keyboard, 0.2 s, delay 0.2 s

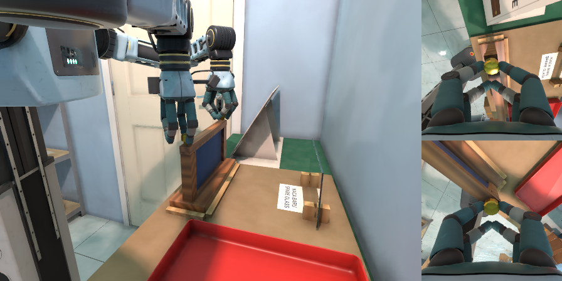R -69 131 451, 0 100 0, 36 0 -93, 19, tips 19 -18 131, 19 18 131, -19 6 126, -19 -5 127. L 27 132 693, 0 100 0, 87 0 -49, 20, tips 18 17 131, 19 -18 131, -19 -6 126, -19 6 127. Base. Camera 328, 0 29 96, 100 1 0

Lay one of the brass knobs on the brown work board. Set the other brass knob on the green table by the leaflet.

R> d8 s3 q25 x15 L> d7 r1 w3 q25 x15
